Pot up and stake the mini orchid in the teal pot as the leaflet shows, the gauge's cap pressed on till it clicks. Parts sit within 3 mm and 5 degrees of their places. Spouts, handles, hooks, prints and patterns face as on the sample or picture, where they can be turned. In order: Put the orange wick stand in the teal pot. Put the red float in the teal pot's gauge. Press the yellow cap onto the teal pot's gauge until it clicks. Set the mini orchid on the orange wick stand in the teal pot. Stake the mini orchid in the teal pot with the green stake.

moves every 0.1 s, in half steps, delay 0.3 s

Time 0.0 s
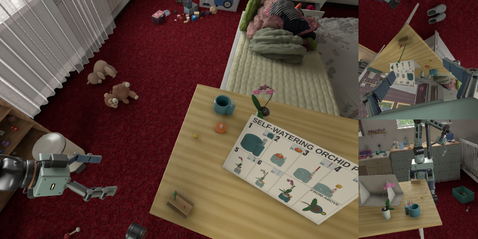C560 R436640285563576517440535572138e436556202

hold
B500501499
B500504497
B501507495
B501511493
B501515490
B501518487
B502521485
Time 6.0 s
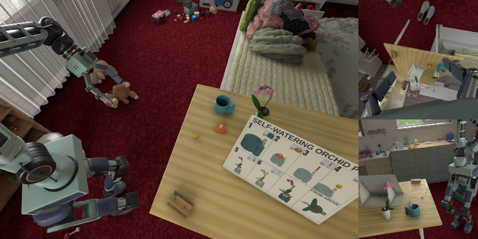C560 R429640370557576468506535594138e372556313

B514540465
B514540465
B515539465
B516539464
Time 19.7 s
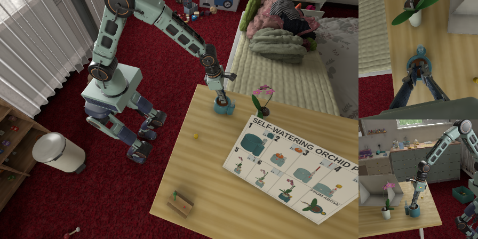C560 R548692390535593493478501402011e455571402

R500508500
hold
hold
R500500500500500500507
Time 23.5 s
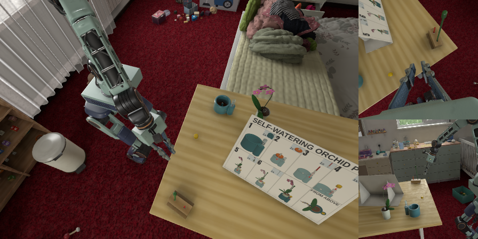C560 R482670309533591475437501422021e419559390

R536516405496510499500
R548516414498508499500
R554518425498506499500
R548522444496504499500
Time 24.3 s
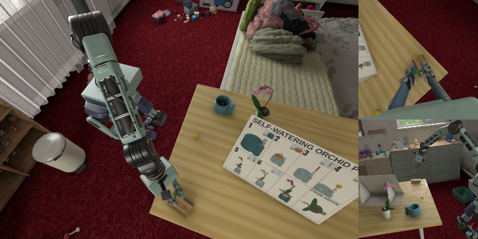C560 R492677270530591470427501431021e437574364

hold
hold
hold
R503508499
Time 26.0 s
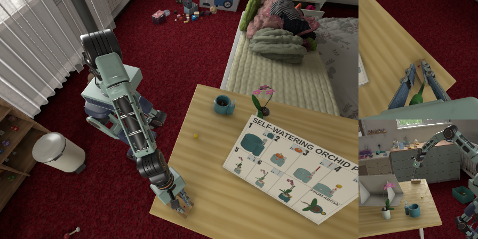C560 R497690267530590469427501432021e442582357

hold
hold
hold
hold
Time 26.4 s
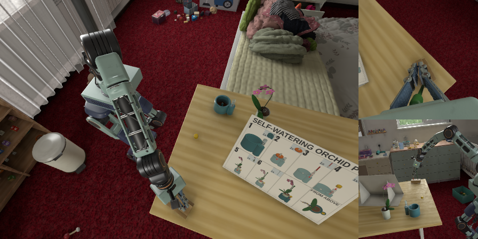C560 R497690267530590469427501432005e442582357

R500490500
R500476500
R500460500
R503452499
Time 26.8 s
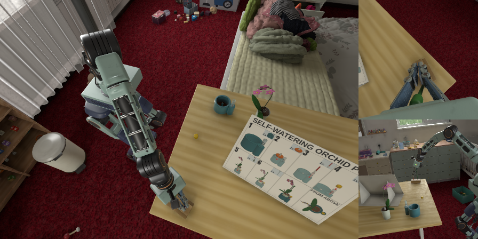C560 R497690267530590469427501432004e442582357

R513454501
R530460501500498500500
R555464509500496500500
R577462518500494500500
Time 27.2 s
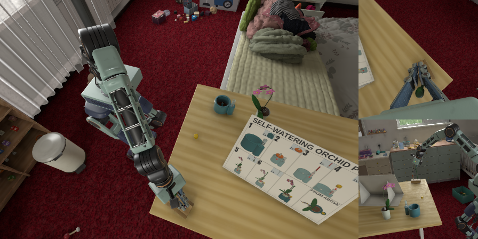C560 R498680267530590469427501432004e441579360

R584464532498492499500
R583464546498490499500
R577466561500488500500
R569468571500488500500
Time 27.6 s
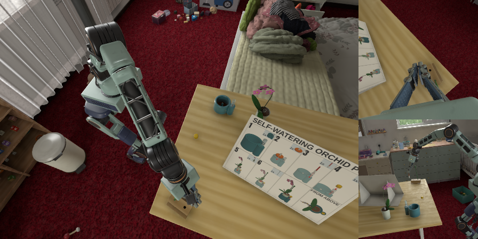C560 R513672271531590470430500429004e447580363

R559472578501488498500
R552472586501488498500
R544474593500486500500
R537478595500486500500
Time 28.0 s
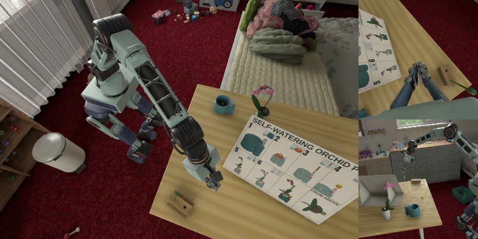C560 R528665285534590472436500423004e450577371

R531480599502486501500
R529480600502488501500
R526482601500488500500
R524482600500488500500
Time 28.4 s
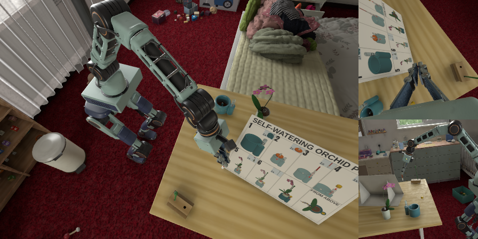C560 R536660306537590476444500417004e448571381

R522484600502488501500
R524486602502486501500
R522488601502486501500
R522490601502488501500
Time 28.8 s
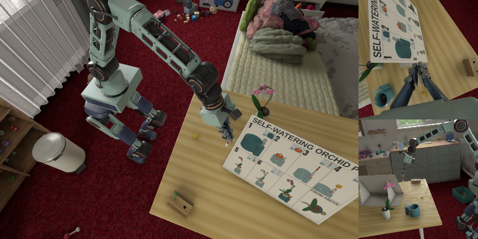C560 R542656328539590479452500412004e444567390

R524492600500488500500
R528494602500486500500
R531496601503486499500
R531500599503488499500
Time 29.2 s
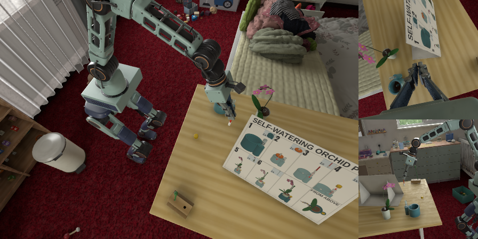C560 R546653350540590483460500408004e441564398

R535506594500488500500
R536512588500488500500
R531522568500490500500
R523528546501492498500
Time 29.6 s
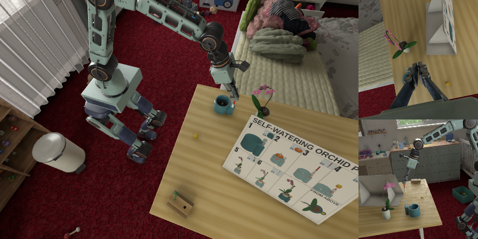C560 R553653372542590487469500405004e442564403

R513528522
R503524508
R500512500
hold
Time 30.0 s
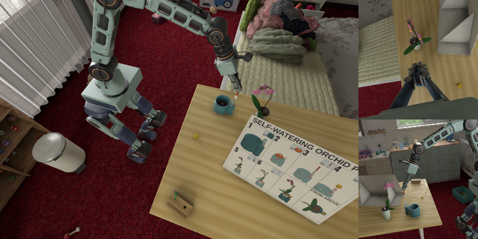C560 R558658382543590489475501403004e445565405

hold
hold
R497502501501500503500
R496506500
R497514501501500503500
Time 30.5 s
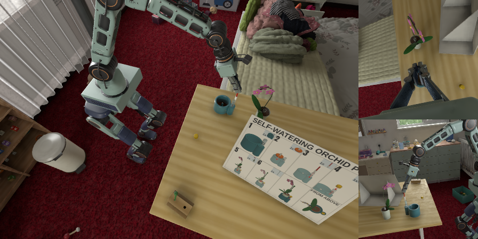C560 R558660383543590490475501403004e446566405

R497520501
R500524500
R500530500
R500534500
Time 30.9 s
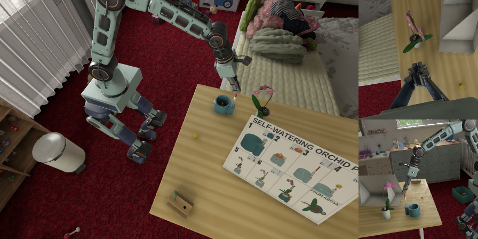C560 R558663383541590490475501403004e448566405

R500538500
R500540500
R500538500
R500530500
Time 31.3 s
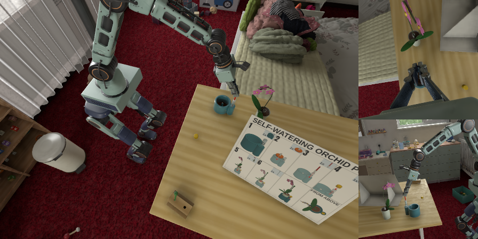C560 R558669383541590490475501403004e449567404

R500520500
hold
R500502500
hold
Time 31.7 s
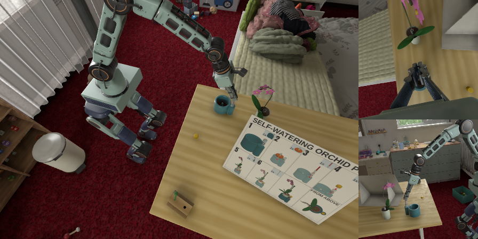C560 R558677383541590490475501403004e453569404

hold
R500500500500500500511
hold
hold
hold
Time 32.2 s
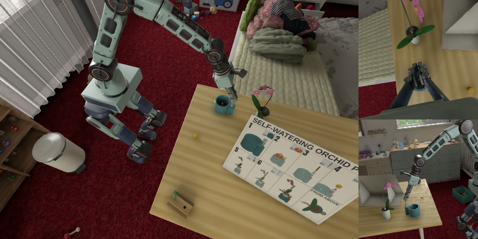C560 R558677383542590490475501403004e453569404

hold
hold
hold
hold
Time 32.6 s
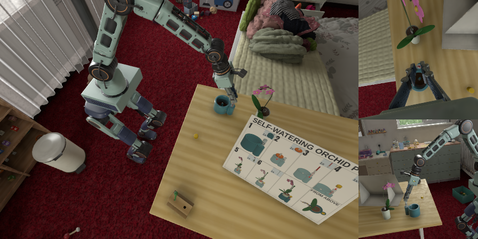C560 R558677383542590490475501403017e453569404

hold
hold
hold
hold
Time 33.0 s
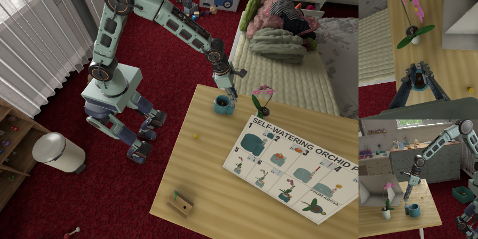C560 R558677383542590490475501403017e453569404

R500488500500500500523
R499474497
R489460491500502500500
R473456482
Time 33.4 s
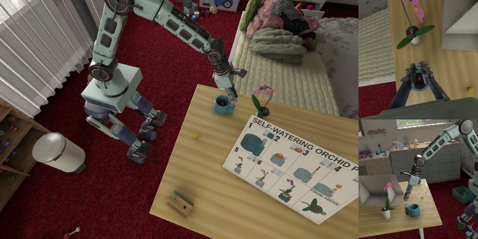C560 R558677383541591490475501403017e453569404

R448468468500504500500
R424488454499508502500
R412506445499510502500
R413518443499508502500
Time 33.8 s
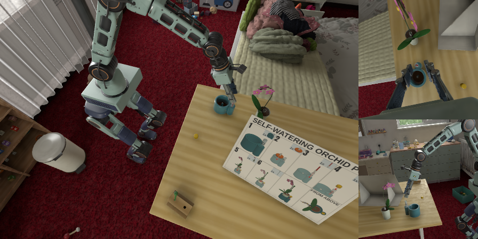C560 R554669380542590490474501404040e448567404

R413530443501508503500
R415536444500510504500
R417542445499510504500
R420548446499508502500
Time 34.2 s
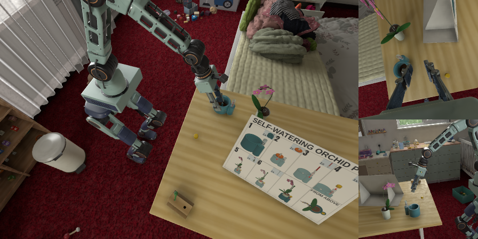C560 R533672367540591487467501406040e434561401

R426554449499508502500
R433562452499508502500
R457564463
R474560472501504503500
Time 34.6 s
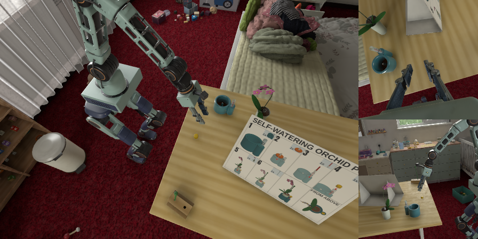C560 R515682355538591484461500408040e430560398

R491546485
R500528496
R502512501
hold
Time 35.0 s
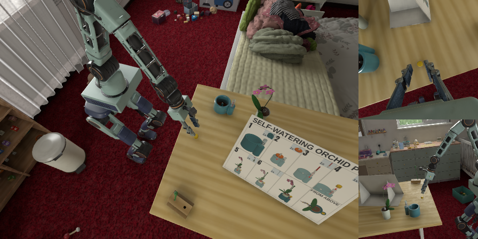C560 R509693349537592484458501409040e433562392

hold
hold
R503510497
R506520496
R509534495
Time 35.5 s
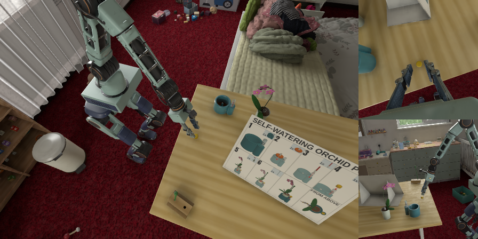C560 R509696349537592484458501409040e435563390

R508540497
R508534497
R505522498
R503510499
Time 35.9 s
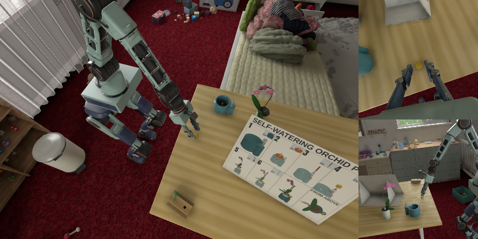C560 R510701348536592484458501409040e440566385

hold
hold
R500500500498500499473
hold
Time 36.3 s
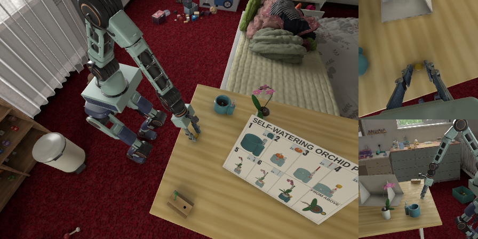C560 R511706348537592484458501409040e442568383

hold
hold
hold
hold
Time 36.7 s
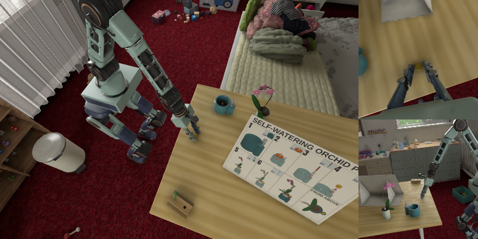C560 R511706348537591483458500409027e442567383

hold
hold
R500490500
R499476502
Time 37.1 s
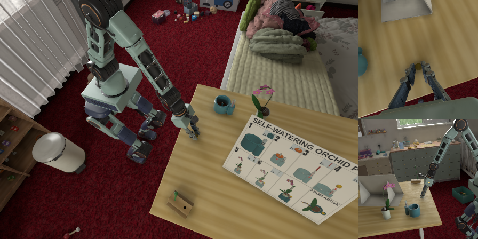C560 R511706348537591483458500409021e442567383

R503458503
R510444506500498500500
R525434519500496500500
R541428532500496500500
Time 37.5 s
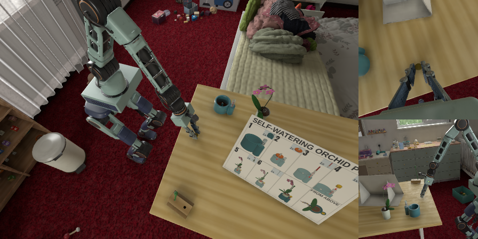C560 R511702348537591483458500409021e441566385

R555432541500494500500
R562440544500494500500
R567444548500494500500
R570450552501492498500
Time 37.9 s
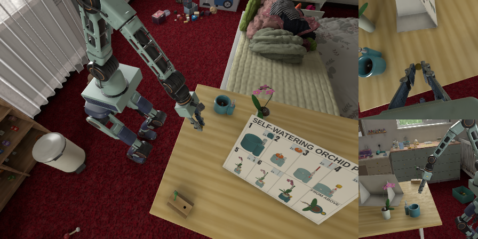C560 R519686354537591484461500408021e436562397

R573454553501492498500
R573460553501492498500
R575464556501492498500
R576470557501492498500
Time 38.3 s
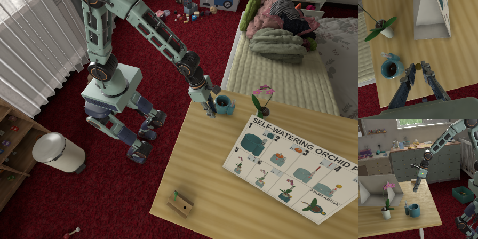C560 R532675364538591486465500406021e437562401

R573482553501492498500
R565498548499492497500
R548518536499494497500
R532530523501496498500
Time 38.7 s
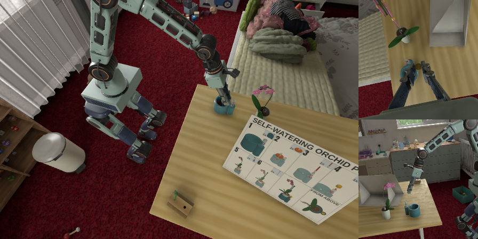C560 R549668376539591488471500404021e443564404

R513530510
R504522501
hold
hold
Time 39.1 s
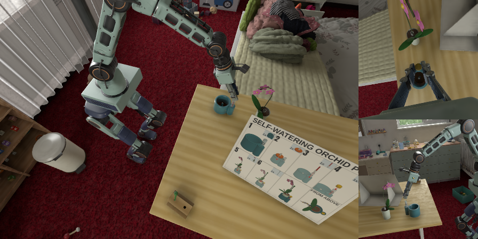C560 R558672383540591489475500403021e451568406

R498500499
hold
hold
R500502500
R500506500
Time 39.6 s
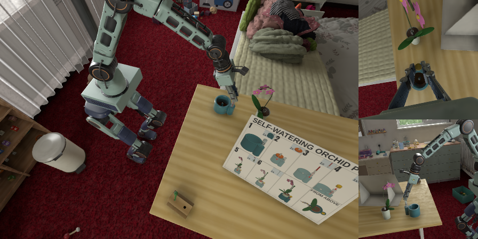C560 R558675383541591490475500403021e453569406

R500512500
R500514500
R500514500
R500512500
hold
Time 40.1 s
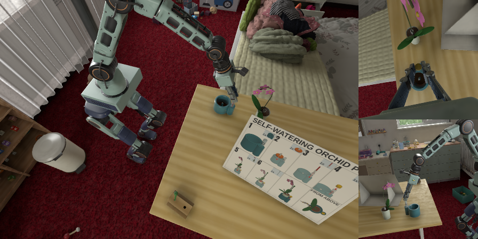C560 R558676383541591490475500403021e454570406

R500502500
hold
hold
hold
